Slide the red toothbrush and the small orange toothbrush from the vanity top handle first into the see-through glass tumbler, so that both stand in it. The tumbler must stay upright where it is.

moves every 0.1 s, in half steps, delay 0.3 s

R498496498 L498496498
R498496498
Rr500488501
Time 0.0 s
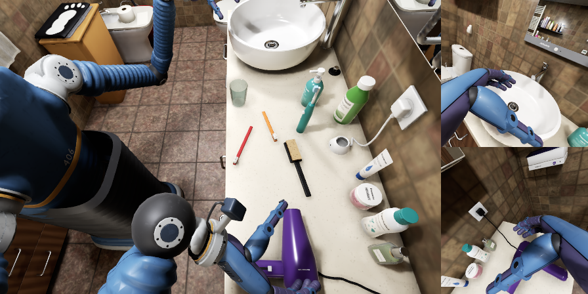C560 R527608262580548537526528408116t515473639i523611642m506611642r489611637e423605161 L502611463579542454448505415116t515527639i523389642m506389642r489389637e398702482

Rr499450491
Ri501500500r500428464
Rr502441437
Rr502474447
hold
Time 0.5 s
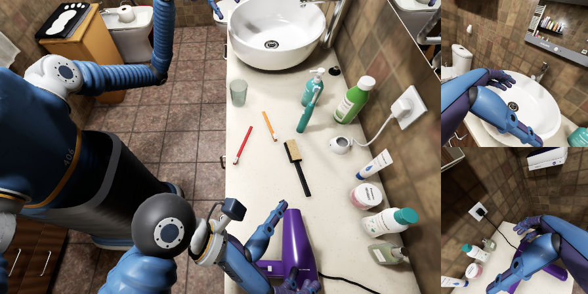C560 R527608262580548537526528407116t515473639i523611642m506611642r489557625e423605161 L502611462579542454448505415116t515527639i523389642m506389642r489389637e398702482

Rr501500492
hold
R494498508498496502500t500503501i500496500m500496500r500500499
R491498523492490506500t500506502i500493500m500493500
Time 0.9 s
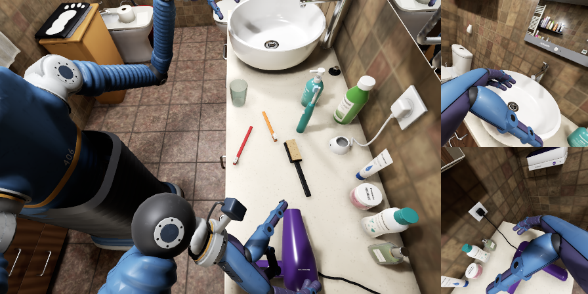C560 R527608262580548537526528407116t515473639i524611642m506611642r491531571e423605161 L502611463579542454448505415116t515527639i523389642m506389642r489389637e398702482

R488500539486486509500t500509502i500491500m500490500
R483506553485482511500t500511502i500490500m500490500
R482514563483480513500t500510503i500490500m500490500
R480518565483480515500t500510502i500490500m500490500
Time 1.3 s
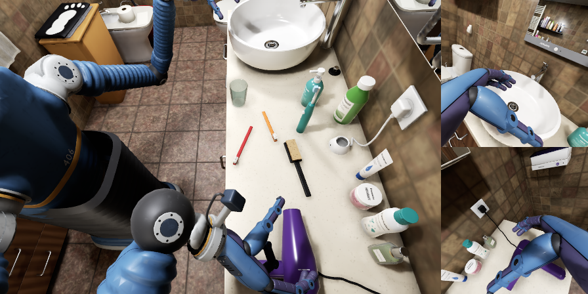C560 R526608267575553539530524408110t515478640i524603642m506604642r491531570e425603163 L502611462579542454448505415116t515527639i523389642m506389642r489389637e398702482

R482522563483480515500t500511500i500490500m500489500
R481524559483480513500t500511499i500489500m500489500e536486536
R481524559483480513500i500489500m500489500e536486536
R481524561483480513500t500502500i500489500m500490500e538486540
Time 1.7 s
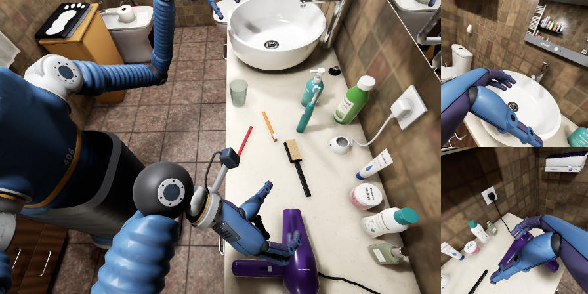C560 R522613281563566541542516411081t515494644i524590642m506590642r491531570e433601170 L502611463579542454448505415116t515527639i523389642m506389642r489389637e398702482

R481528559483480515500t500503497i500490500m500490500
R483530559483480515500t500504499i500490500m500490500
R483530557483480513500t500505500i500490500m500489500
R483532557483480513500t500507501i500495500m500495500
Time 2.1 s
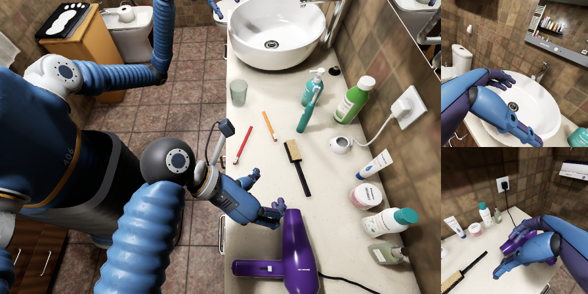C560 R517620294550577540553509416062t515498643i524575642m506576642r491531570e441597178 L502611463579542454448505415116t515527639i523389642m506389642r489389637e398702482

R483534557483480513500t500509501i500495500m500495500
R483534557483480513500t500511501i500496500m500496500
R483534557483482515500t500511501
R483536557485482515500t500501500m500499500e537496554
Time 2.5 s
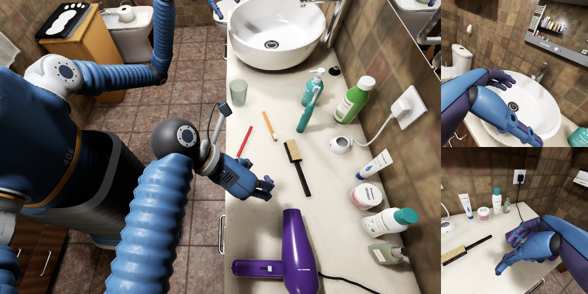C560 R514627305538585536563505423047t515505643i524567642m506567642r491531570e447596185 L502611463579542454448505415116t515527639i523389642m506389642r489389637e398702482

R485538555485480513500t500509501i499495498m500495498r500500498e535498556
R485540553483480513500t500501500i499500500m501500500r500501500e535500556
R485542553483480513500t500504500i500501501r500500501
R485542553483480513500t500505500i500499500m500499500r500500501
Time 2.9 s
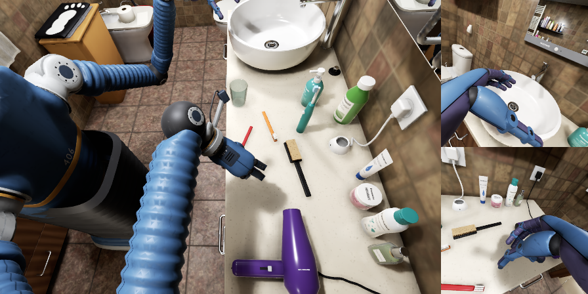C560 R510637319522593528574503433031t515515645i524562642m506562642r491531570e457594199 L502611463579542454448505415116t515527639i523389642m506389642r489389637e399702482

R485548549483480513500t500515500i499493497m499494497r500500496
R487548547483480513500t500501500i500501500m500501500r500499500 L498496498
R488546539483480513500r500500501
R492544529483480515500
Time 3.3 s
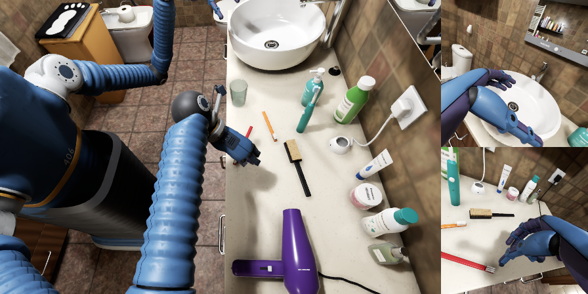C560 R506648330509598518583503444019t515524645i523559641m506559641r491532569e464595212 L502611463579542454448505415116t515527639i523389642m506389642r489389637e398702482

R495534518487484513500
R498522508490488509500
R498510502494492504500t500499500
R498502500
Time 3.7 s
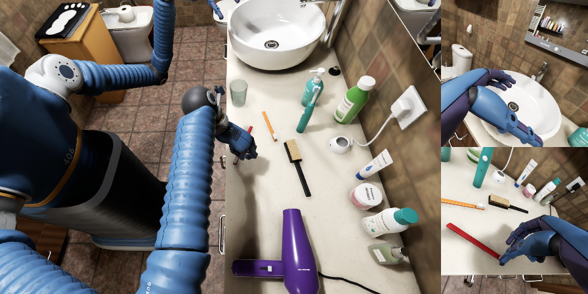C560 R504658337497600506590505456027t515521645i523562642m507563642r491531570e468597221 L502611463579542454448505415116t515527639i523389642m506389642r489389637e399702482

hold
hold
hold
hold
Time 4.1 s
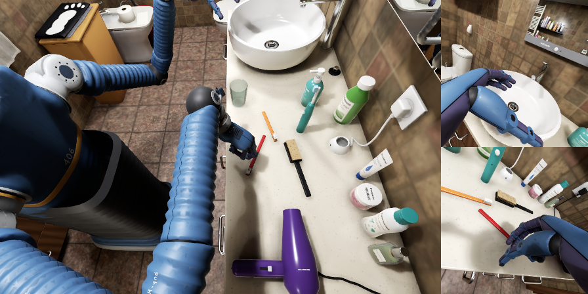C560 R504660337495600503591506459027t515520645i523562642m507563642r491532570e469597222 L502611463579542454448505415116t515527639i523389642m506389642r489389637e398702482

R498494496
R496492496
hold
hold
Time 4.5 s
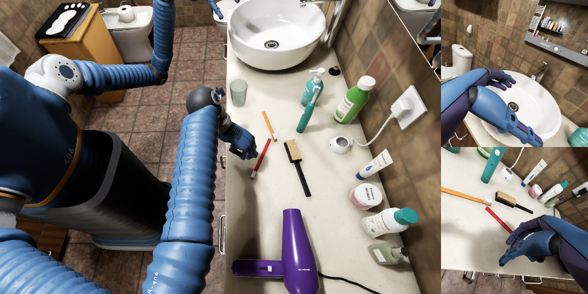C560 R504660337495600503591506459027t515520645i523562642m507563642r491532570e469597222 L502611463579542454448505415116t515527639i523389642m506389642r489389637e398702482

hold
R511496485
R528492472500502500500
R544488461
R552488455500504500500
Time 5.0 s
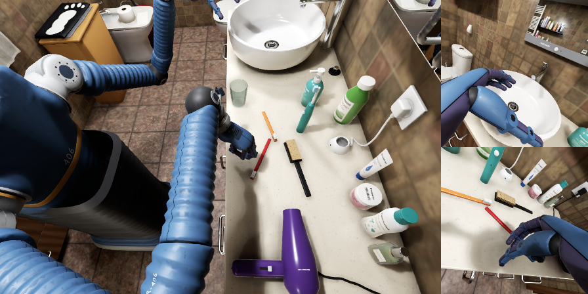C560 R504659337495600503591506459028t515520645i523562642m507563642r491532570e468597221 L502611463579542454448505415116t515527639i523389642m506389642r489389637e399702482

R548494457
R540502464
R525510475500502500500
R511512487
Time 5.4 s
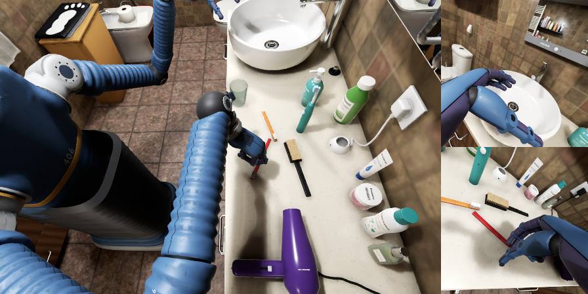C560 R514658329494600503590506457028t515520645i523562642m507563642r491532570e466597216 L502611463579542454448505415116t515527639i523389642m506389642r489389637e398702482

R502508496500502498500
hold
hold
hold
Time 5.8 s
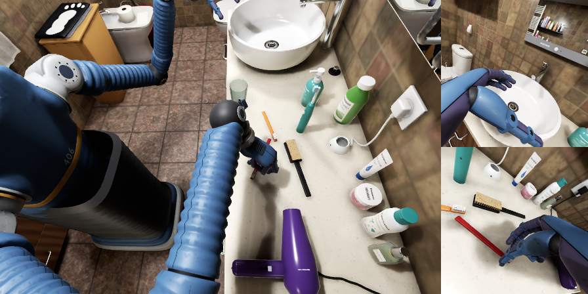C560 R519660324494600503590507456028t515520645i523562642m507563642r491532570e466599214 L502611463579542454448505415116t515527639i523389642m506389642r489389637e398702482

R498506498
R498516498
R498522498
R500524500
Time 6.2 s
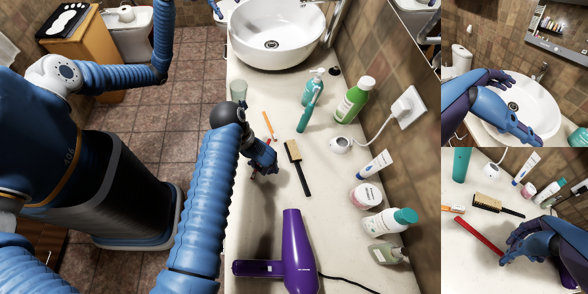C560 R519661324495600503589506456028t515520645i523562642m507563642r491532570e465599214 L502611463579542454448505415116t515527639i523389642m506389642r489389637e398702482

R500520500
R498516498
R498512498
R498510498
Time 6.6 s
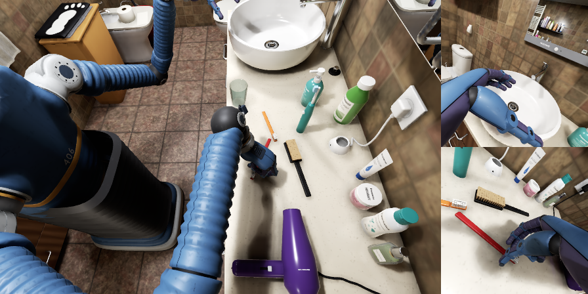C560 R519667325495600503589506456028t515520645i523562642m507563642r491532570e466602214 L502611463579542454448505415116t515527639i523389642m506389642r489389637e398702482

hold
Ri501502501
hold
hold
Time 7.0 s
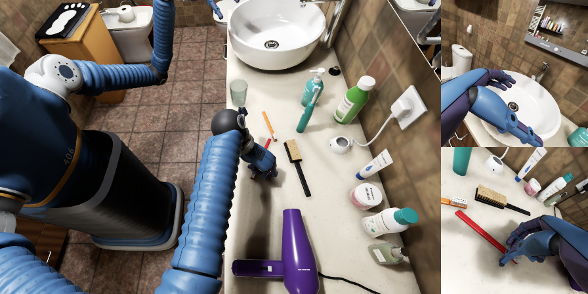C560 R520668324496600503589505456027t515519645i523562641m507562641r491532570e466603214 L502611463579542454448505415116t515527639i523389642m506389642r489389637e398702482

R496506498t500501500
R496504498500500502500t500505500i500500501m500499500r500500499
Rt500510500i499498500m500497499r500500496
Ri499497500m500496499
Rt500505500i500498500m500499500r500500496
R496502498t501500500r500501496
Rt500503500i500497500m500498500
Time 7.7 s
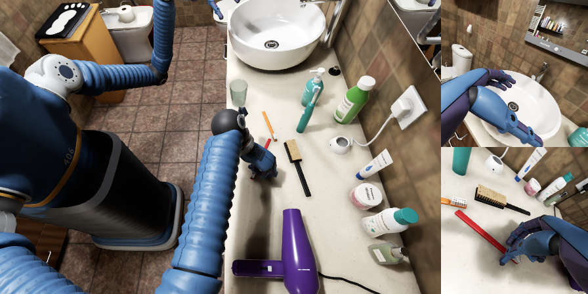C560 R520668324495600503589505455021t515525645i523561641m507560641r491532568e466603214 L502611463579542454448505415116t515527639i523389642m506389642r489389637e398702482

Rt500507500i500496500m499495499r500501497
Rt500509500i500495500r500501497
R498494500t500509500i500496500m500496500r500501497
R498484500498498502500t501509500i500496500m500496500r500501497
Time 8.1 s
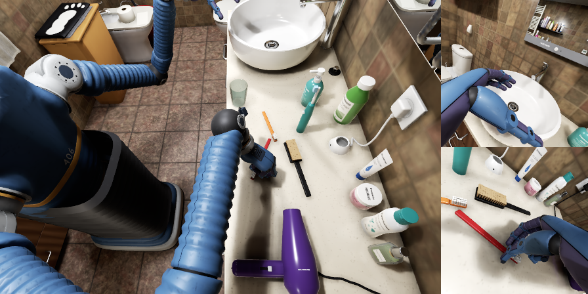C560 R519668324495600503589506455018t515526644i523559641m507559641r491532563e466603214 L502611463579542454448505415116t515527639i523389642m506389642r489389637e398702482

R498474500494496500500i499496499m500495499r500501498
R498464504492494498500t501508499i499495498m500494498r500502498
R497450510486488499500
R495436516478482497500t500508499i500496499m500495498
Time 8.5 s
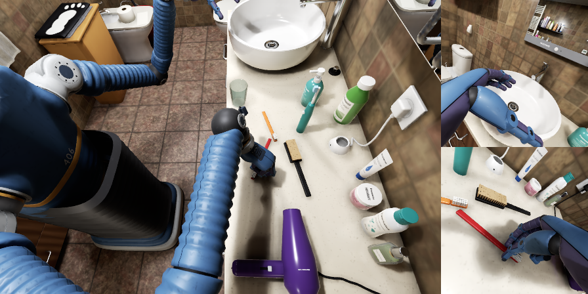C560 R519666325494600502590506456009t515531645i524555642m506555641r491534559e466601215 L502611463579542454448505415116t515527639i523389642m506389642r489389637e398702482

R496422530472476496500t500509500i500496500m500494498
R494414542466472496500
R491412555462470494500i499496499m499493497
R488416565462468494500t500506500i500498500m499494498e494398603
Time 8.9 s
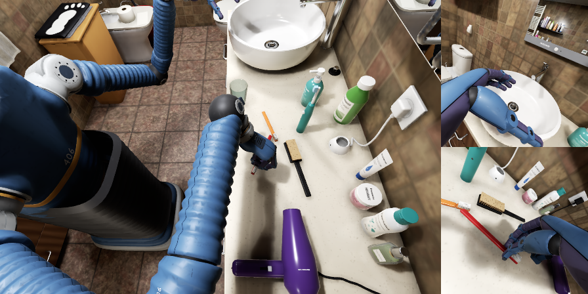C560 R519655327496599488594500466005t515532644i523552641m506553641r491536558e467591223 L502611463579542454448505415116t515527639i523389642m506389642r489389637e398702482

R486422571462468494500e482388609
R486424577462468494500t501507499i500498499e480406613
R487434581462468494500t501509499m500494497
R487440585462468494500t501508499m500495497
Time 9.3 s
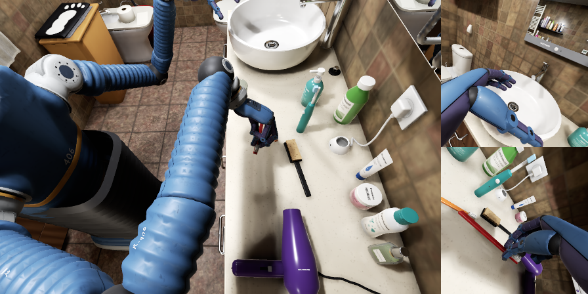C560 R518637338505592461599490489005t515532644i524552642m506552642r491536558e466569243 L502611463579542454448505415116t515527639i523389642m506389642r489389637e399702482

R485446589462468494500t501509500i499497499m500494497
R483450593462468494500t501510500e484472609
R481458593462466494500i499496499e500506598
R481464593462466494500m499493496e519546587
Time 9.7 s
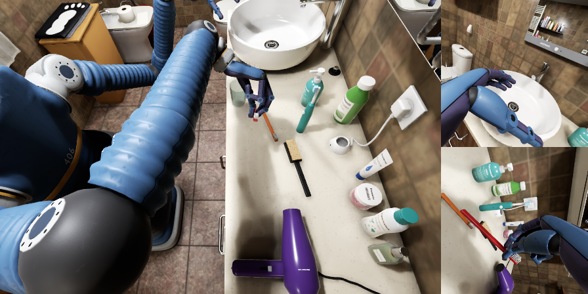C560 R517623355521577439598487516005t515532644i524552642m506552642r491536558e461556266 L502611463579542454448505415116t515527639i523389642m506389642r489389637e399702482

R483474589462468494500e526566579
R485482583462468494500e522564573
R482490571464470494500e506536566
R483496557468474496500e493510556
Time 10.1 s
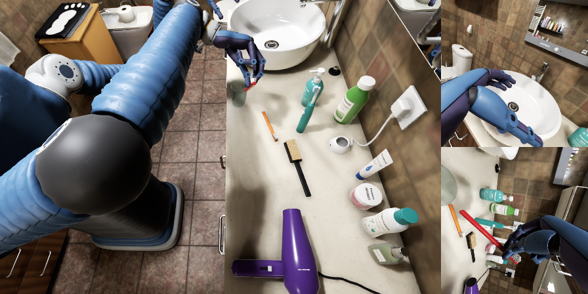C560 R514614373537558428591491540005t515532644i523552642m506552642r491536558e462558280 L502611463579542454448505415116t515527639i523389642m506389642r489389637e399702482

R486502537476480497500e494506540
R491502521484486497500e501514524
R496504508492492498500e505518514
hold
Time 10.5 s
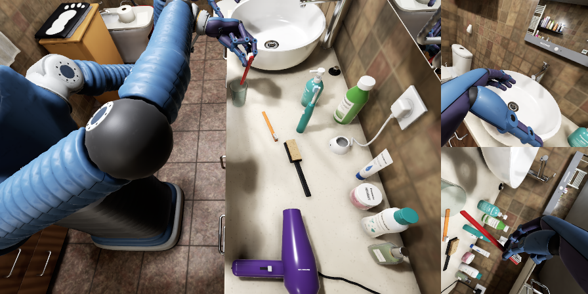C560 R512612389555537425580502560005t515532644i523552642m506552642r491536558e463565293 L502611463579542454448505415116t515527639i523389642m506389642r489389637e399702482

hold
hold
R494506498504500502500
R494518500506500504500m500492495
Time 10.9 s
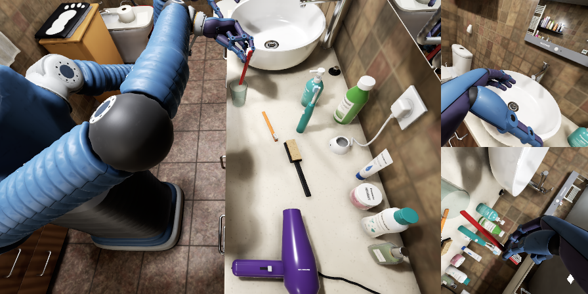C560 R512612392560530426576506565005t515532644i523552642m506552642r491536558e463566295 L502611463579542454448505415116t515527639i523389642m506389642r489389637e399702482

R494534502504500504500
R494548504502498504500
R492558504502498502500e519552515
R492562504502500500500e529582516
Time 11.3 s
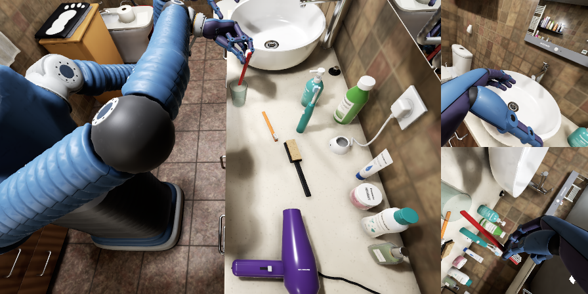C560 R511615393560533427576505565005t515532644i523552642m506552642r491536558e464568295 L502611463579542454448505415116t515527639i523389642m506389642r489389637e399702482

R494560504e525578517
R494554502e513552519
R492540502e505530518
R492528502e503522514
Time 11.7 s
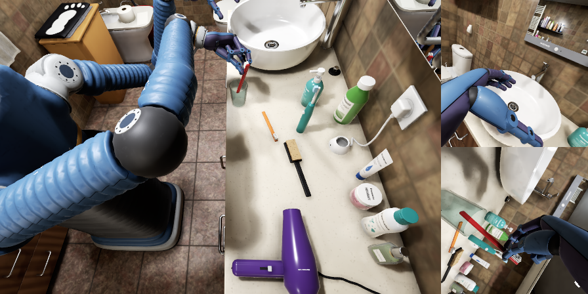C560 R510629394560535428576506565005t515532644i523551642m506552642r491536558e469581297 L502611463579542454448505415116t515527639i523389642m506389642r489389637e399702482

R496514500e503518510
hold
hold
hold
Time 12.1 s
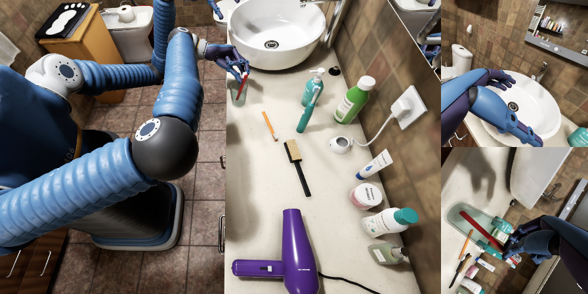C560 R509637395560535428576506565005t515532644i523551642m506552642r491536558e470585299 L502611463579542454448505415116t515527639i523389642m506389642r489389637e399702482

Rt501508500i500498499m500494497
Rt500503500i500499500m500498499
Rt500499500i500501500m500501500
hold
Rt500499500i500501500m500501500
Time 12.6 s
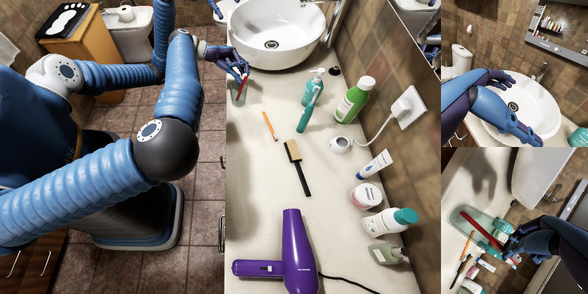C560 R510638395560535428576505565005t514531644i524551642m506552642r491536558e470585298 L502611463579542454448505415116t515527639i523389642m506389642r489389637e399702482

Rt500499500i500502500m500501500
Rt500497500i500503500m500503500
Rt500494500i500507500m500506500r500498504
Rr500498506
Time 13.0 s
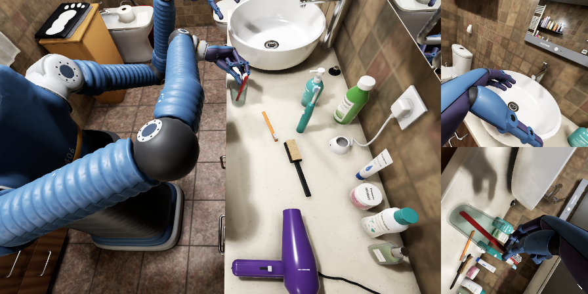C560 R510638395560535428576506565008t514530644i524553642m506553642r491536558e470585298 L502611463579542454448505415116t515527639i523389642m506389642r489389637e399702482

Rt500496500r500498507
R498494498r500499507
R492488502r500498506
R488478509
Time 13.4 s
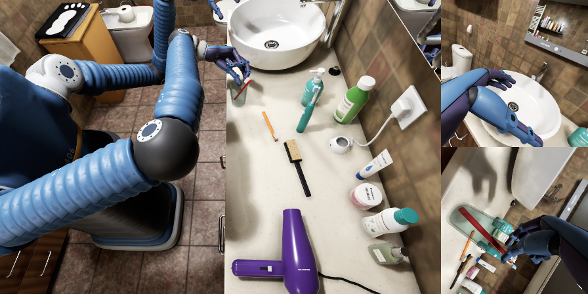C560 R510638395560535428576506565018t514525644i524559642m506559642r491534561e470585298 L502611463579542454448505415116t515527639i523389642m506389642r489389637e399702482

R483464517504502502500r500499502
R481450519508504504500
R492434504514508507500e498496502
R509426483523510513500
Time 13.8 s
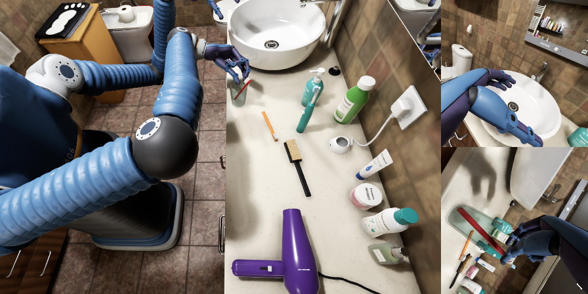C560 R508635397560535428576505565021t514524644i524560642m506559642r491531569e469583300 L502611463579542454448505415116t515527639i523389642m506389642r489389637e399702482

R537450450531514516500e511490441
R558480423537516518500e515494417
R567508410541518520500
R567528412541518522500
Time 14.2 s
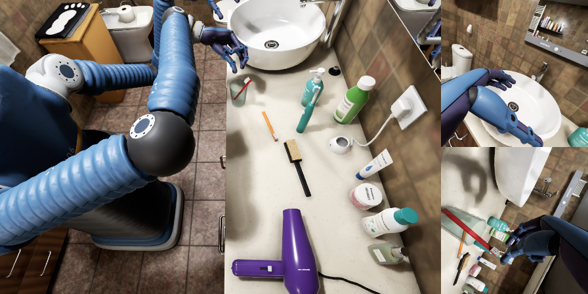C560 R507624398554546429579503562021t514524644i524560642m506559642r491531570e469581298 L502611463579542454448505415116t515527639i523389642m506389642r489389637e399702482

R565542416541518522500
R562550420541520522500
R556562425543520522500e519598413
R550570431543520522500
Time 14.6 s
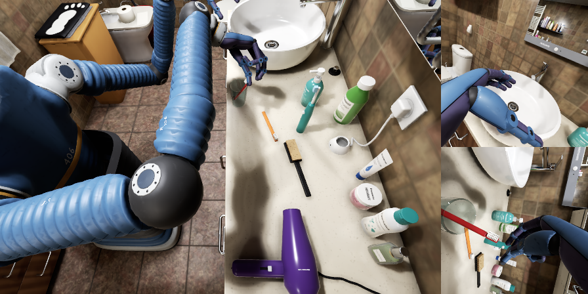C560 R522628379534575443587499550021t514524644i524560642m506559642r491531570e475589270 L502611463579542454448505415116t515527639i523389642m506389642r489389637e399702482

R541576442541518522500
R531574454541518520500
R520566469539518518500
R511554479535516518500
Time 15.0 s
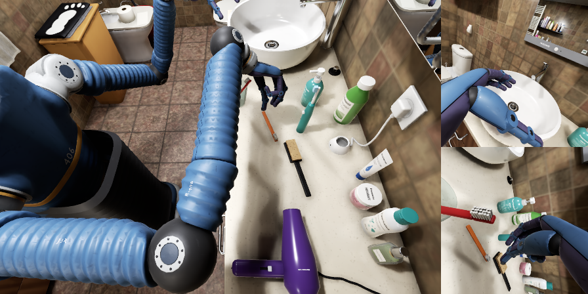C560 R531641367516592463593500538021t514524644i524560642m506559642r491531570e477604255 L502611463579542454448505415116t515527639i523389642m506389642r489389637e399702482

R503536488527512515500
R502522492519508509500
R498510498
hold
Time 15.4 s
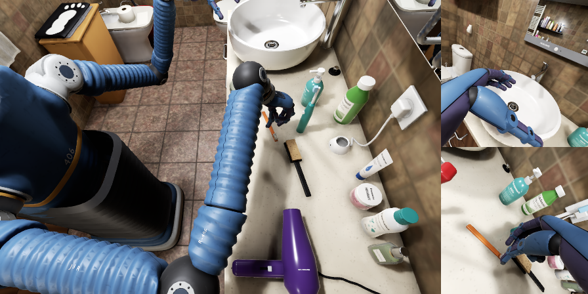C560 R536658361497600492597505525021t514524644i524560642m506559642r491531570e476624241 L502611463579542454448505415116t515527639i523389642m506389642r489389637e399702482

hold
hold
R500504498
R502514498502498500500
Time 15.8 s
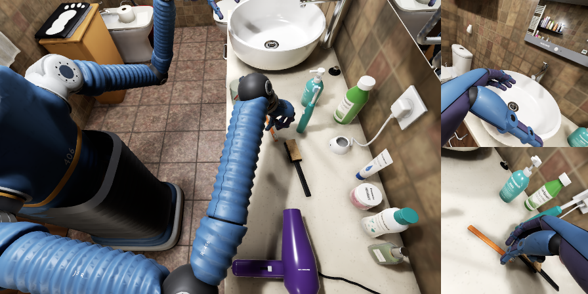C560 R536660361494600498597506523021t514524644i524560642m506559642r491531570e476626240 L502611463579542454448505415116t515527639i523389642m506389642r489389637e399702482

R502520498
R500522498500498500500
R498520500
R498516498
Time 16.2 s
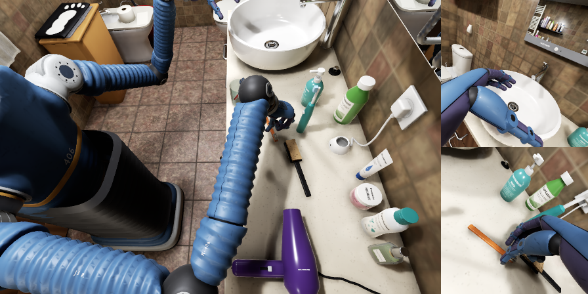C560 R536663361494600499597506524021t514524644i524560642m506559642r491531570e476627239 L502611463579542454448505415116t515527639i523389642m506389642r489389637e399702482

R498512498
R498508498
R498504498
R498504498t501499500
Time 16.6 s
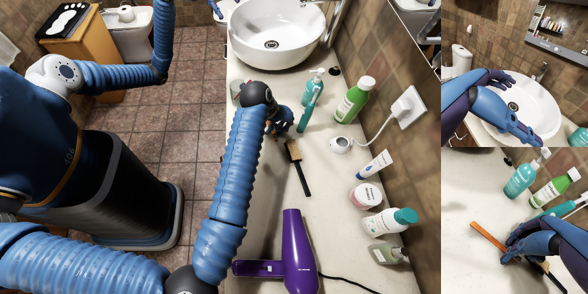C560 R537667361494600498597506525021t514524644i524560642m506559642r491531570e476630239 L502611463579542454448505415116t515527639i523389642m506389642r489389637e399702482

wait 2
Rt500504500i500498501m500497500
Rt500505500i500497501m500496501
Rt500505500i500496501m500496501
Rt500505500i500496500m500495500
Ri500495500m500494499
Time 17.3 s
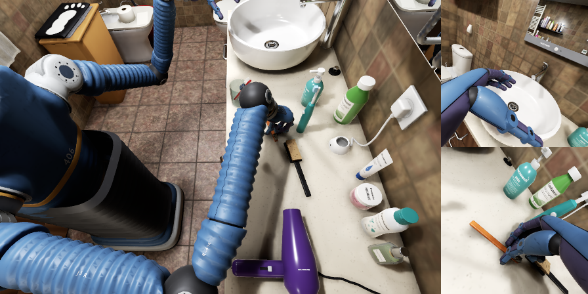C560 R537667361495600499597506525019t515524644i523558642m506558642r491531570e476630239 L502611463579542454448505415116t515527639i523389642m506389642r489389637e399702482

Rt500504499i500496500m500494499
Rt500499500i500496501m500501500
Rt500503500i500501500m500499499
Rt500507500i499499499m500496498r500501498
